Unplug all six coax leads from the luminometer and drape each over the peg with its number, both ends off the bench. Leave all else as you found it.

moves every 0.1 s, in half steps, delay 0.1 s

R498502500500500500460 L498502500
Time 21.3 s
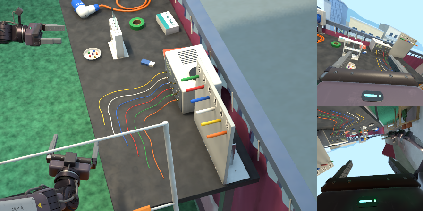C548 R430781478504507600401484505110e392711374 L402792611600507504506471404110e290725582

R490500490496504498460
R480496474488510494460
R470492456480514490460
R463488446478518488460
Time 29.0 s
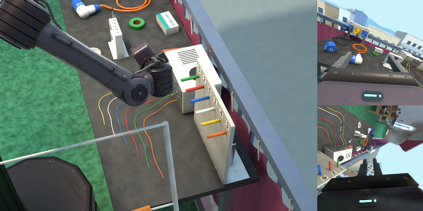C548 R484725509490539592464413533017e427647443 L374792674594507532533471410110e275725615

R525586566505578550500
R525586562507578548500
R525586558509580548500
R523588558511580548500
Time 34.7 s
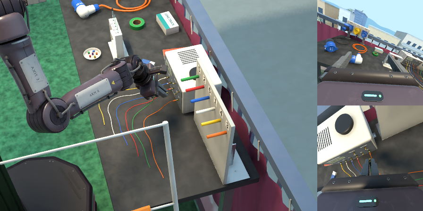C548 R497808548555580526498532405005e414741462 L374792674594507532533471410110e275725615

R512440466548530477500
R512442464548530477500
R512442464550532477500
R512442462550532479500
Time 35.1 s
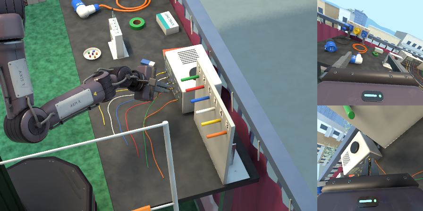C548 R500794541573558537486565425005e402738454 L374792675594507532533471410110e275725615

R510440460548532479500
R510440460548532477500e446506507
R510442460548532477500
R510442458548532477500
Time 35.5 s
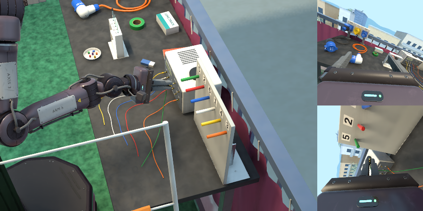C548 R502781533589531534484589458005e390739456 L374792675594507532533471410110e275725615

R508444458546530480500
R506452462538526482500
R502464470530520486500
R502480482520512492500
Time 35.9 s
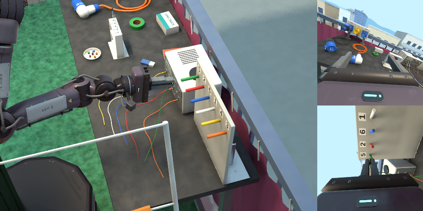C548 R503769524597509521492599491005e381743463 L374792675594507532533471410110e275725615

R502490490510506496500
hold
hold
hold
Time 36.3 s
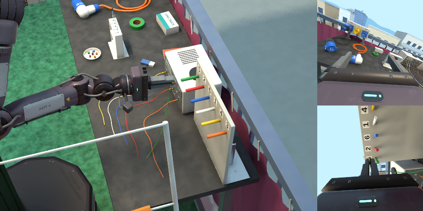C548 R504766523598505517495600498005e380743464 L374792675594507532533471410110e275725615

hold
hold
R502502498502500500500
R520500502
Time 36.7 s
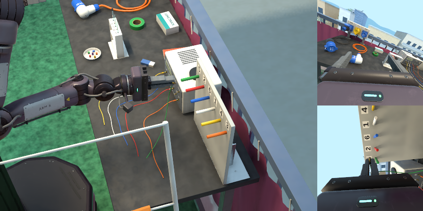C548 R504767523598505517495600498005e380743464 L374792675594507532533471410110e275725615

R540500506
R556504509e548516513
R564506511
R560508507
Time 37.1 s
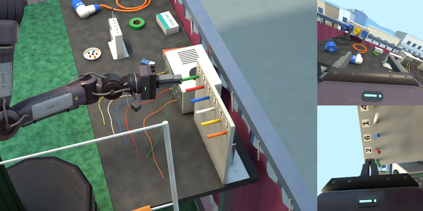C548 R514766525598505517495600499005e390747468 L373793675594507532533471410110e275725615

R548516505
R526538502
R506562500
R498570498
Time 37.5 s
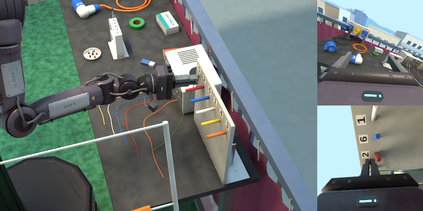C548 R523773526598505517495600499005e395750473 L374792675594507532533471410110e275725615

R500564492504504500500
R504546482514514500500
R508524472524522500500
R510516466528524500500e498510540
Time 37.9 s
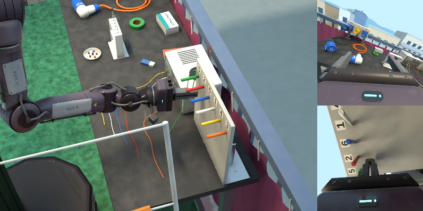C548 R523784524599504510495600507005e395753482 L374792675594507532533471410110e275725615

R510516462528524500500
R512520458528524498500
R512524456530522498500
R512528458530520498500
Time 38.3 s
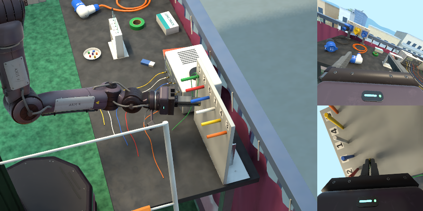C548 R526788515600502493500596529005e396754491 L374792675594507532533471410110e275725615

R510536464530520498500
R502550486530516498500
R494564514526510498500
R486570540520506498500
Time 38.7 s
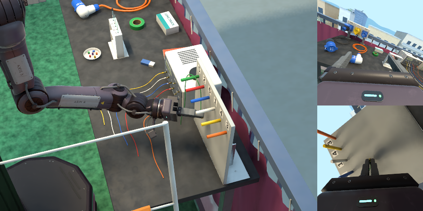C548 R527797511598503481507587550005e400755503 L374792675594507532533471410110e275725615

R483570554514502500500
R483558548510500500500
R486542534508498500500
R494524516
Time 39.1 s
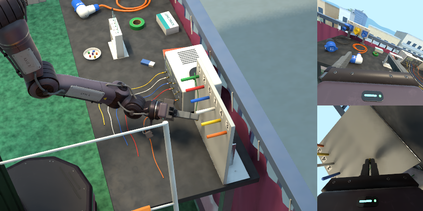C548 R524810521598504480508581558005e406753515 L374793675594507532533471410110e275725615

hold
hold
R500502496
hold
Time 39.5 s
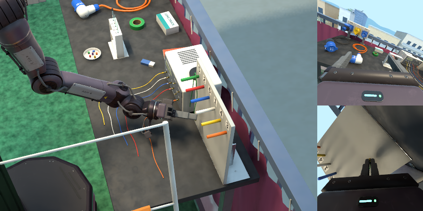C548 R524812523598505481508580559005e406753515 L373792675594507532533471410110e275725615

R500502498500500500519
hold
hold
hold
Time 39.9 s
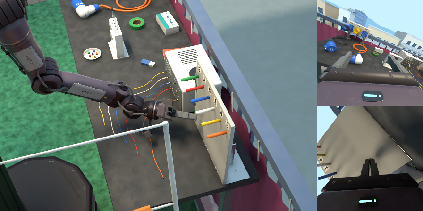C548 R524812523598505481508581559009e406753515 L374793675594507532533471410110e275725615

hold
hold
R498504496
R484504490496498504500
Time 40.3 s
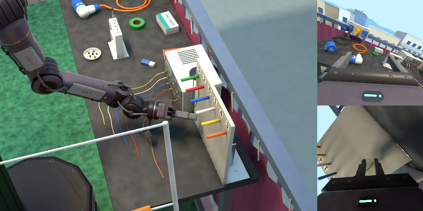C548 R523812523598505481508581559024e406753515 L374792675594507532533471410110e275725615

R464504484488494510500
R440502481476488516500e423512427
R424500481468480520500
R428496495462472520500
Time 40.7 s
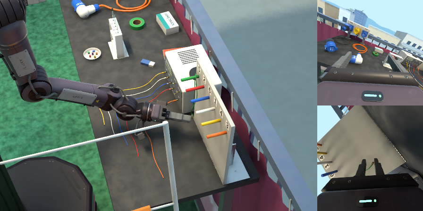C548 R514812520598512486496588547024e391755500 L374793675594507532533471410110e275725615

R444492515460466520500
R458490528458462520500
R464490534458460520500
R466492534458460518500
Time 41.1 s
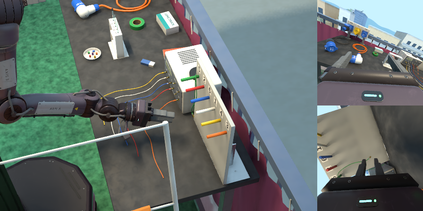C548 R501810524596527506472595514024e382751481 L373792675594507532533471410110e275725615

R468492534458460518500e511474424
R472494536458460518500e525474432
R478498536458460516493
R482502538458460516500
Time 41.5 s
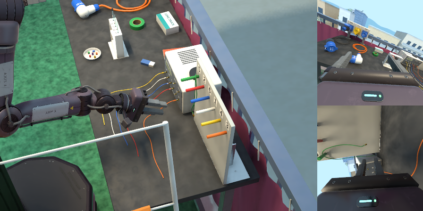C548 R495808532586545523461588472024e387746467 L373792675594507532533471410110e275725615

R486502540458460516500
R488502542456460516500
R490504542456462516500
R494506542458462516500
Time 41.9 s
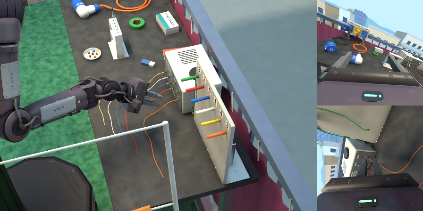C548 R492808541571564528466567434017e397744463 L374792675594507532533471410110e275725615

R496508542458460516500
R496508542456460516500
R498508542456462516500
R498508542456462516500
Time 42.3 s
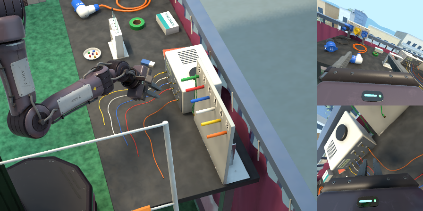C548 R491810551555581523484537408017e410746469 L374792675594507532533471410110e275725615

R496508542456460516500
R500508540458460516500
R504512540458462516500
R518526538462468514500
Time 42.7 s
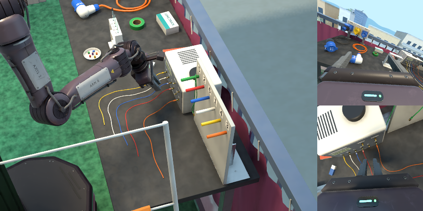C548 R491811560539592507511503401017e421748485 L374792675594507532533471410110e275725615

R532542532470474510500
R538548518484484506500
R536544506496494502500
R528536500
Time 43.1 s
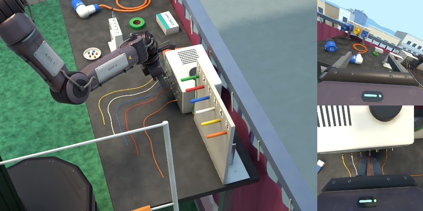C548 R499820567533594495527486405017e431746499 L374793675594508532533471410110e275725615

R520528500
R510516500
hold
R500502498
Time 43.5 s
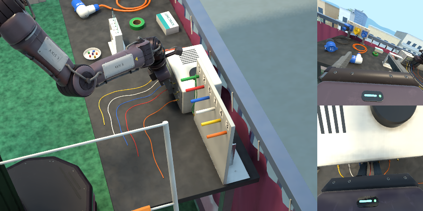C548 R502825567533594496528486405017e433745502 L373792675594507532533471410110e275725614

hold
R500502496500500500483
hold
hold
hold
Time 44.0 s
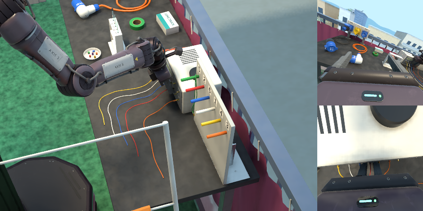C548 R502825567533594496528486405013e433745501 L374792675594507532533471410110e275725615

hold
hold
hold
R492502494
R480500490
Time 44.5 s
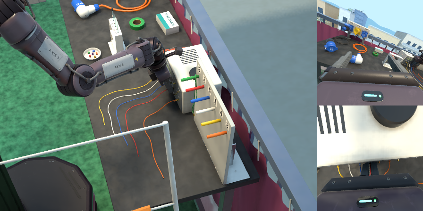C548 R502825567533594496528487405005e432745501 L374793675594507532533471410110e275725615

R462498482502502500500
R450492475508506498500
R468478464522514490500e467508424
R494462454536524484500e463498404
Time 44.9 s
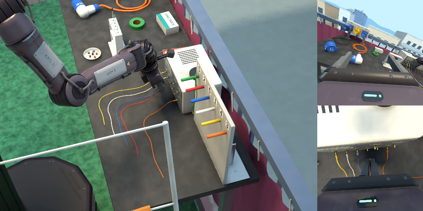C548 R494822562536593502522493403005e426747489 L373793675594507532533471410110e274725614

R509450452546528482500
R515446452550530479500
R517444450550530479500
R515442450548530479500
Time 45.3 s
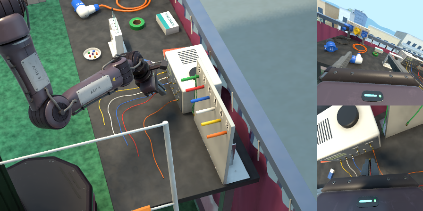C548 R497810551552582524501527404005e415744468 L374792674594507532533471410110e275725615

R515440448548532477500
R517440446550532477500
R517440446550532477500e444480457
R517440444548532477500
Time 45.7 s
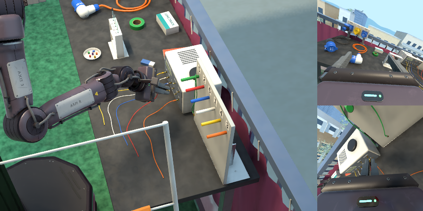C548 R500797540570561536487561422005e402739456 L374792675594507532533471410110e275725615

R517440442548532477500
R517440442550532477500
R515440440550532477500
R513440438550532477500
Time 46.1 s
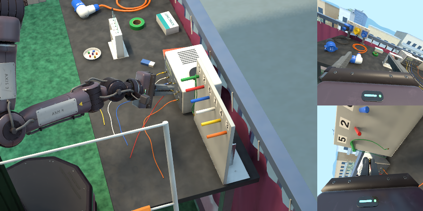C548 R503783528587535535484587453005e389738454 L374792675594507532533471410110e275725615

R513442438548532479500
R513442438548530479500
R511450444542528482500
R508460454534522484500e476510526
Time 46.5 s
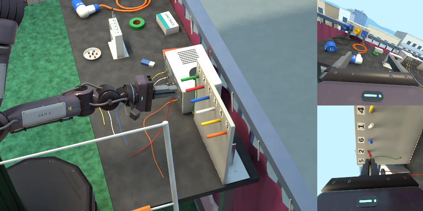C548 R506770515597511522491599489005e378741460 L374792675594507532533471410110e275725615

R504476472520514490500
R502494488
hold
hold
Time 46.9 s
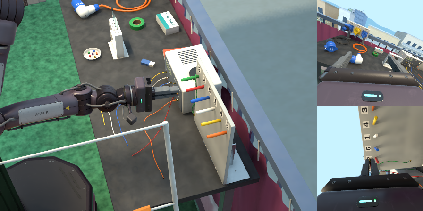C548 R507766511598505517495600498005e377741462 L374792675594507532533471410110e275725615

hold
hold
hold
R520502502
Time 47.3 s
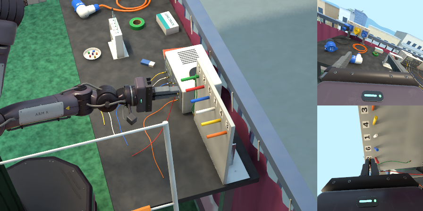C548 R507766511598505517495600498005e377741462 L374792675594507532533471410110e275725615

R542502506
R558502509
R566504509
R562508509
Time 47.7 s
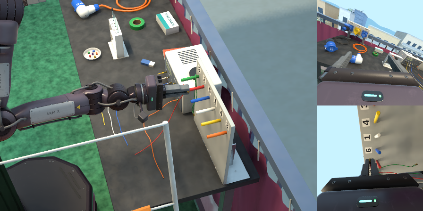C548 R519767514598505517495600498005e387746466 L374792675594507532533471410110e275725615

R548514505
R526538502e530508514
R506562500502500500500e518508516
R498570498
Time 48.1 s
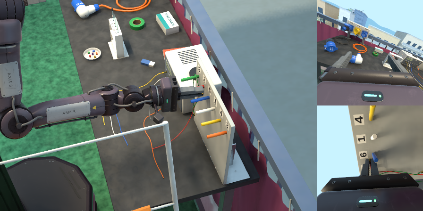C548 R526774515598505517495600499005e394748470 L374792675594507532533471410110e275725615

R500566494504504500500
R504546484514514500500
R508526472524522500500
R510516466528524500500
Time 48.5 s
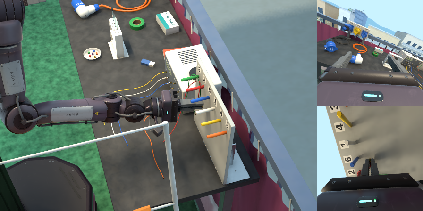C548 R527785512600503508496599510005e394752479 L374792675594507532533471410110e275725615

R510516462528524500500
R510520460528522500500
R512524456530522498500
R512528456530522498500
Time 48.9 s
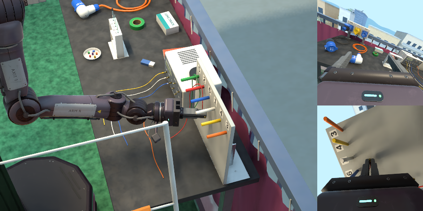C548 R530789503600503492500595532005e395754489 L374792675594507532533471410110e275725615

R510536462530520498500
R502550486528516498500
R494562514526512498500
R486570540520506498500
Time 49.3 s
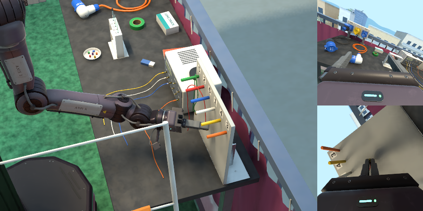C548 R531799500598504480507586551005e400755500 L374792675594507532533471410110e275725615

R481570554516500500500
R483558548512498500500
R488542534508500500500
R494524516504500500500
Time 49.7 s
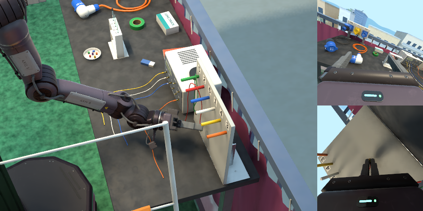C548 R527811511598505480508581559005e405754510 L374793675594507532533471410110e275725615

hold
hold
hold
hold
